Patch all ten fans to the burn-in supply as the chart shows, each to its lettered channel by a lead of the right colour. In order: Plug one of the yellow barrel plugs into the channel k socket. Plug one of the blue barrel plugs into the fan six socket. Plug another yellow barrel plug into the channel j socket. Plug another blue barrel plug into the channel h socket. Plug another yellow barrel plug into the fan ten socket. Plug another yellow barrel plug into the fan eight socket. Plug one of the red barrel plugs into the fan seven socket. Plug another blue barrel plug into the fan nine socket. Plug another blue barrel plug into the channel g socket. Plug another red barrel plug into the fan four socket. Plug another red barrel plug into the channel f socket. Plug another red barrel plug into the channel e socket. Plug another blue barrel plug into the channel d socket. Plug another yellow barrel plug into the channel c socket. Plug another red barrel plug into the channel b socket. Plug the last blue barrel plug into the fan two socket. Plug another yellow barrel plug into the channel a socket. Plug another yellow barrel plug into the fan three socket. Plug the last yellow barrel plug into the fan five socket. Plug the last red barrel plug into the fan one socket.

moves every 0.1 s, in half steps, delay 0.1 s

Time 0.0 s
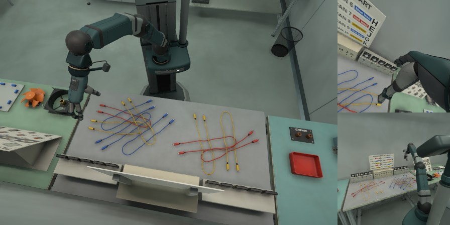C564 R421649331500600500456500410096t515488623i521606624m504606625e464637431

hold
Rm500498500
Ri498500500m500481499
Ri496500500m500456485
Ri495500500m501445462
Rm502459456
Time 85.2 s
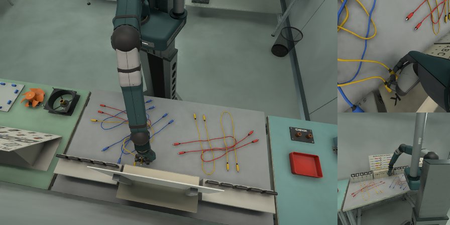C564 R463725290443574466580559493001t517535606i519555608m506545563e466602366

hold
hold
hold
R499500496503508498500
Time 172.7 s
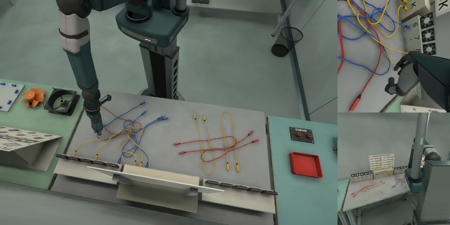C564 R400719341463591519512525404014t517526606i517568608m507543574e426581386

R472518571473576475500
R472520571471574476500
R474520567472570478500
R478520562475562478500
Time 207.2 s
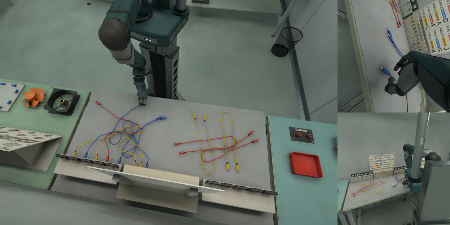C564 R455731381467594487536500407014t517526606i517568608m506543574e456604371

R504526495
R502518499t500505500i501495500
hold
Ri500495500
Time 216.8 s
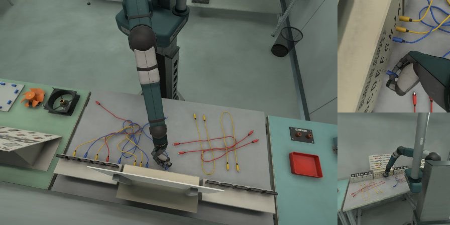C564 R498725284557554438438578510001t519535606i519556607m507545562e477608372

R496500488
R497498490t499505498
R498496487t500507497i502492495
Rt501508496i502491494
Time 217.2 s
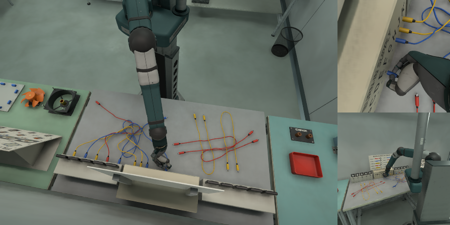C564 R497725282557554438438578511001t518535606i519556607m507545562e477610372

Rt502510495i502489493
Rt502511495i502488492
Rt503512494i502486491
Rt502513493i500486490
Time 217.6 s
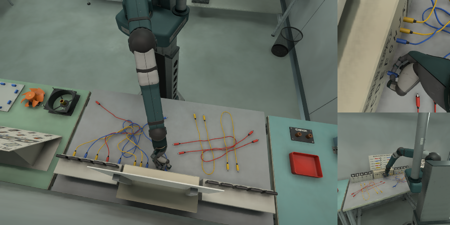C564 R497725281557554438438578511001t517535606i521556608m507545562e477610372

Rt504513493
hold
hold
R499498496
R500498493
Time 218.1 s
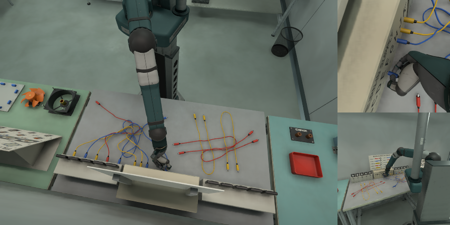C564 R497725281557554438438578511001t517535606i519556608m507545562e477610372

R499498496
hold
hold
R500498497t503510495i502489493
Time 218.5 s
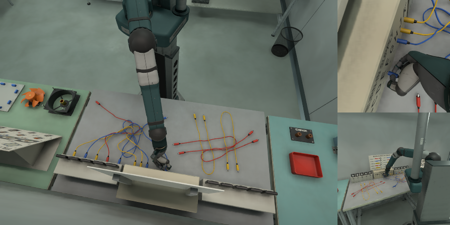C564 R497725281557554438438578511001t517535606i519556608m507545562e477610372

Rt501503499i501496498
Rt500499500i500501500
Rt500496500i500503500
Rt500495501i500505500
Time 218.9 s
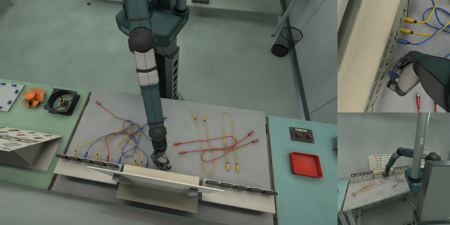C564 R497725281557554438438578511003t517534606i519558608m507545562e477610372

hold
Rt500499500i499504500m500499502
Rm500499506
Rm500500507
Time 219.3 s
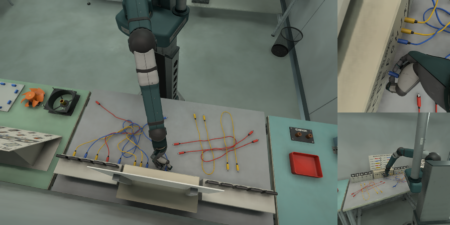C564 R497725281557554438438578511008t517530606i518562608m507545563e477610372

Rm500500506
Rm500500506
Rm500499505
hold
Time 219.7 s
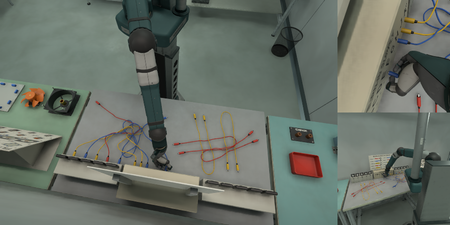C564 R497725281557554438438578511008t517531606i518563608m507544573e477610372

R498498501
R494494512500500500500
R487486524t500495501i499504500
R485476535
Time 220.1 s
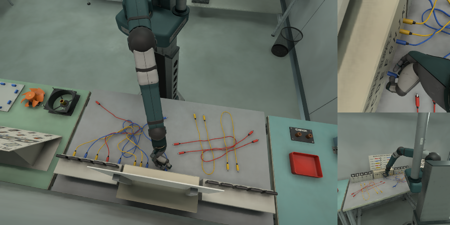C564 R496723283556554437438577511009t517530606i518564608m507543574e476606372

R488470542501498502500t500496500
R493466542500484507500
R498464536499468516500
R499470523498450526500
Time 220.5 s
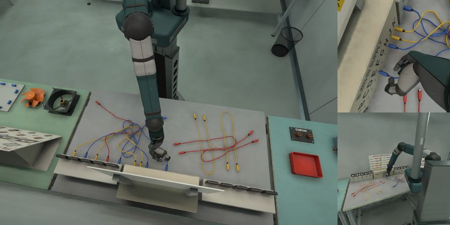C564 R494716292560557444432574502014t517526606i517567608m507544574e475594374

R498478511499434533500
R499482508498426536500
R499482508497422537500
R499480508497420537500
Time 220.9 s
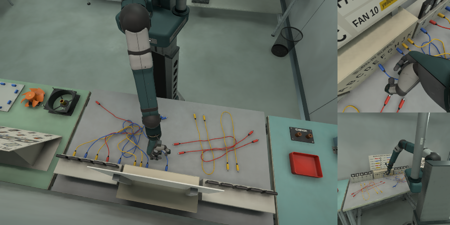C564 R494713296564573477425554462014t517526606i517567608m507544574e474589375

R501482509498422536500
R504484509498420536500
R504484509498420536500
R505484511498420536500
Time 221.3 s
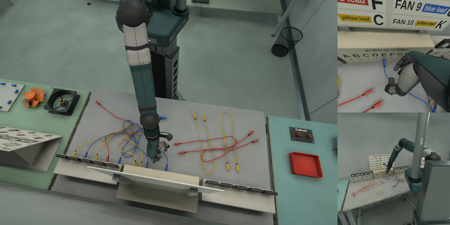C564 R493710298549587506444537426014t517526606i517567608m507544574e473587375

R505484511499420533500
R506486513499420533500
R506488515499418533500
R506488515498418531500
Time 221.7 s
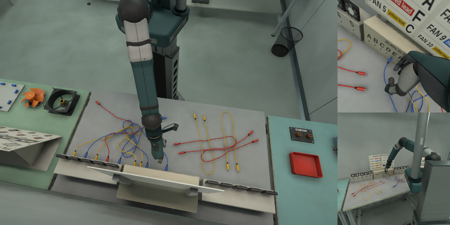C564 R493707302515596525489527404014t517526606i517567608m507544574e474585376

R506490515498418531500
R507492517498418531500
R505492518498420528500
R505490518497426527500
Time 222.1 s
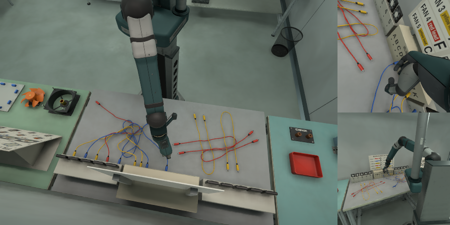C564 R492705305478595521541528413014t517526606i517567608m507544574e477583377

R503492518497432524500
R500494514499444520500
R501496512499456516500
R501498509498466511500
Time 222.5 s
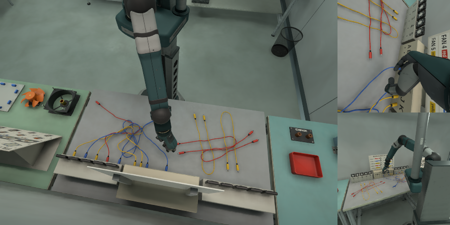C564 R492703308455589501573537442014t517526606i517567608m507544574e479580379

R500498507499476508500
R501498504500484507500
R500498503501490504500
hold
